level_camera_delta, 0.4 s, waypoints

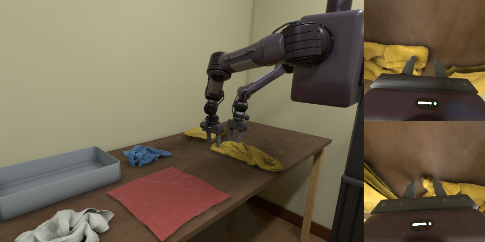R 313 448 1313, -15 98 -15, 72 0 -70, 44. L 183 431 1220, 14 98 14, -72 0 69, 47. Base. Camera 1271, 0 25 97, 100 -2 0

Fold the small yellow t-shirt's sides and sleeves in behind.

R498510499 L500500500500500500501 B500500500
